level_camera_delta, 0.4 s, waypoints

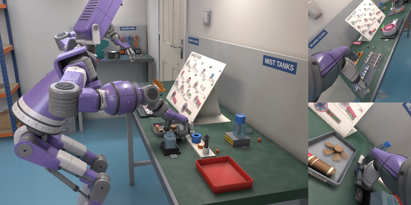R 89 474 1000, 10 99 -9, 96 -7 27, 3, tips 18 34 106, 18 58 108, 7 44 71, -10 40 62. L -195 293 1786, 0 100 0, -93 0 36, 96, tips 15 12 123, 21 -106 124, 4 -106 125, -13 -107 122. Base. Camera 480, 0 31 95, 100 1 0

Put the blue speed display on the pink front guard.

R515456553500501500498t500505498i501496498m500500495r500501496
